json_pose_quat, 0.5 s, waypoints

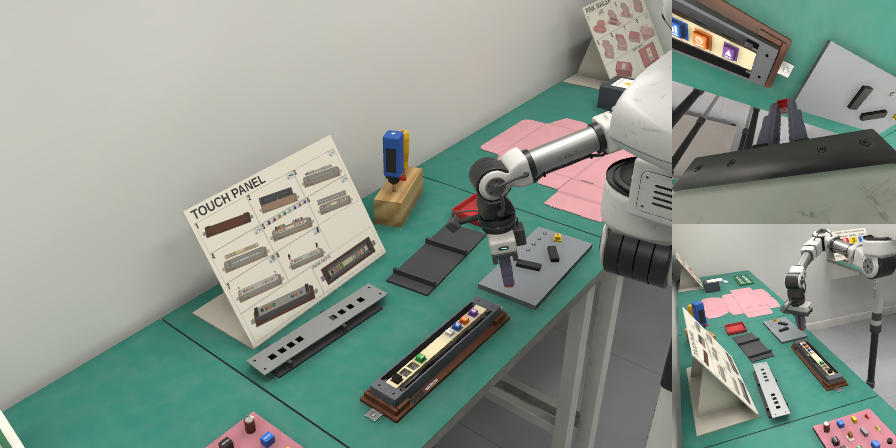R 529 -134 87, -15 -13 -98, 63 -77 0, 12. Base. Camera -48 893 919, 61 -60 -52, -73 -69 -6
{"arm": {"position": [0.529, -0.134, 0.087], "rotation": [0.034, 0.937, 0.335, -0.094], "gripper": 0.012}, "base": [0.000, 0.000, 0.000]}

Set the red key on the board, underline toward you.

{"arm": {"position": [0.542, 0.044, 0.091], "rotation": [0.059, 0.788, 0.607, -0.078], "gripper": 0.000}}
